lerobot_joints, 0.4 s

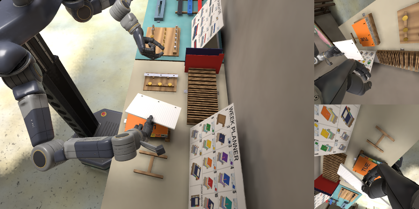R joints 48 62 -56 72 93 -99 112, 531 -175 255, 1 98 -19, -4 -19 -98, 0, tips 16 38 124, 23 54 125, 5 52 125, -10 41 57, -22 41 52. L joints 53 86 -78 127 54 -68 -59, 493 131 343, 94 19 -30, 4 79 61, 9, tips 15 -36 124, 24 -60 125, 6 -59 125, -10 -40 66, -21 -39 59. Torso joints 628. Base. Camera 694 -528 956, -19 52 -84, 96 28 -5
{"right_j1.pos": 47.9, "right_j2.pos": 62.3, "right_j3.pos": -56.3, "right_j4.pos": 72.4, "right_j5.pos": 93.2, "right_j6.pos": -99.0, "right_j7.pos": 111.6, "right_grip.pos": 0, "right_thumb_x.pos": 15.6, "right_thumb_y.pos": 37.7, "right_thumb_z.pos": 124.3, "right_index_x.pos": 23.3, "right_index_y.pos": 53.5, "right_index_z.pos": 124.9, "right_middle_x.pos": 5.2, "right_middle_y.pos": 51.7, "right_middle_z.pos": 125.1, "right_ring_x.pos": -10.0, "right_ring_y.pos": 41.2, "right_ring_z.pos": 56.8, "right_little_x.pos": -21.7, "right_little_y.pos": 41.4, "right_little_z.pos": 51.6, "left_j1.pos": 53.1, "left_j2.pos": 86.5, "left_j3.pos": -77.5, "left_j4.pos": 127.0, "left_j5.pos": 53.7, "left_j6.pos": -68.1, "left_j7.pos": -59.3, "left_grip.pos": 9, "left_thumb_x.pos": 15.2, "left_thumb_y.pos": -35.9, "left_thumb_z.pos": 123.8, "left_index_x.pos": 23.7, "left_index_y.pos": -60.0, "left_index_z.pos": 125.0, "left_middle_x.pos": 6.3, "left_middle_y.pos": -58.9, "left_middle_z.pos": 124.6, "left_ring_x.pos": -9.6, "left_ring_y.pos": -40.1, "left_ring_z.pos": 65.5, "left_little_x.pos": -21.0, "left_little_y.pos": -39.3, "left_little_z.pos": 59.3, "t1.pos": 627.7, "forward.pos": 0.0, "left.pos": 0.0, "turn_left.pos": 0.0}

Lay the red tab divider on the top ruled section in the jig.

{"right_j1.pos": 51.0, "right_j2.pos": 50.5, "right_j3.pos": -59.3, "right_j4.pos": 64.4, "right_j5.pos": 93.2, "right_j6.pos": -98.9, "right_j7.pos": 90.8, "right_grip.pos": 0, "right_thumb_x.pos": 16.6, "right_thumb_y.pos": 58.8, "right_thumb_z.pos": 115.5, "right_index_x.pos": 21.5, "right_index_y.pos": 44.9, "right_index_z.pos": 121.5, "right_middle_x.pos": 4.8, "right_middle_y.pos": 41.0, "right_middle_z.pos": 119.4, "right_ring_x.pos": -10.3, "right_ring_y.pos": 42.4, "right_ring_z.pos": 56.0, "right_little_x.pos": -21.3, "right_little_y.pos": 41.3, "right_little_z.pos": 51.6, "left_j1.pos": 67.3, "left_j2.pos": 78.0, "left_j3.pos": -77.1, "left_j4.pos": 117.3, "left_j5.pos": 67.2, "left_j6.pos": -57.0, "left_j7.pos": -71.6, "left_grip.pos": 11, "left_thumb_x.pos": 15.1, "left_thumb_y.pos": -34.4, "left_thumb_z.pos": 123.9, "left_index_x.pos": 23.7, "left_index_y.pos": -59.9, "left_index_z.pos": 125.0, "left_middle_x.pos": 6.4, "left_middle_y.pos": -59.3, "left_middle_z.pos": 125.8, "left_ring_x.pos": -9.6, "left_ring_y.pos": -40.1, "left_ring_z.pos": 65.7, "left_little_x.pos": -20.8, "left_little_y.pos": -39.3, "left_little_z.pos": 59.3, "t1.pos": 628.6, "forward.pos": 0.0, "left.pos": 0.1, "turn_left.pos": 0.0}
